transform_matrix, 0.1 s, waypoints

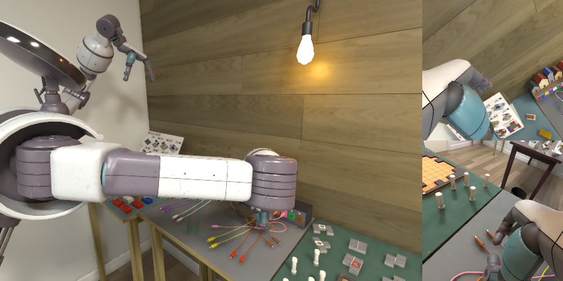R 687 -413 48, 19 -25 -95, -95 -28 -12, 7, tips 24 38 133, 26 78 135, 9 54 93. L 543 251 647, 0 0 -100, -100 0 0, 119, tips 21 14 152, 30 -130 154, 6 -130 154. Base. Camera -18 -770 570, 71 67 -22, 69 -73 -2
right matrix: 0.238 -0.952 0.193 0.687 -0.926 -0.282 -0.252 -0.413 0.294 -0.118 -0.948 0.048; gripper: 0.007; thumb: 0.024 0.038 0.133; index: 0.026 0.078 0.135; middle: 0.009 0.054 0.093
left matrix: -0.001 -1.000 0.003 0.543 -1.000 0.001 -0.001 0.251 0.001 -0.003 -1.000 0.647; gripper: 0.119; thumb: 0.021 0.014 0.152; index: 0.030 -0.130 0.154; middle: 0.006 -0.130 0.154
base: 0.000 0.000 0.000

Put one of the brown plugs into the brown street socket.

right matrix: -0.235 -0.972 0.028 0.662 -0.932 0.217 -0.291 -0.414 0.277 -0.094 -0.956 0.042; thumb: 0.024 0.040 0.133; middle: 0.009 0.055 0.092
left matrix: 0.001 -1.000 0.001 0.543 -1.000 -0.001 0.000 0.251 0.000 -0.001 -1.000 0.647
